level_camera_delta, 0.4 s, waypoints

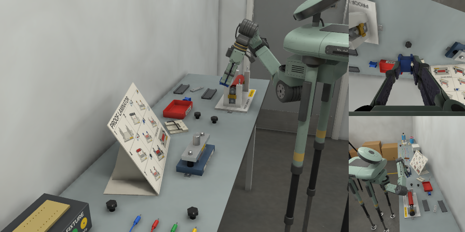R 228 515 1563, -36 93 1, -12 -4 -99, 28. Base. Camera 735, -1 41 91, 100 3 0

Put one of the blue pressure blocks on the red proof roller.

R547501633500522469492 B500500500
